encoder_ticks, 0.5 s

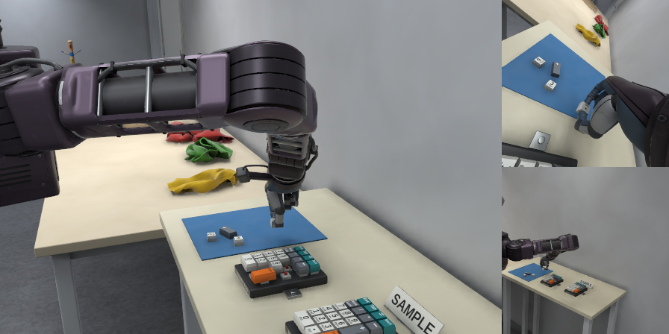R joints 101 48 -126 106 102 -25 -18, 480 -115 44, 0 0 -100, 45 90 0, 6, tips 15 25 91, 15 51 92, 6 38 53, -8 35 48, -18 34 43. Torso joints 673. Base. Camera -20 -859 428, 50 82 -29, 85 -53 -4
3202,2596,611,3250,3207,1762,1847,6,15,25,91,15,51,92,6,38,53,-8,35,48,-18,34,43,673,0,0,2048

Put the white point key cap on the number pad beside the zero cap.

3066,2653,817,3145,3489,1319,1064,0,15,32,88,16,45,89,6,37,54,-8,34,48,-18,34,43,670,0,0,2048
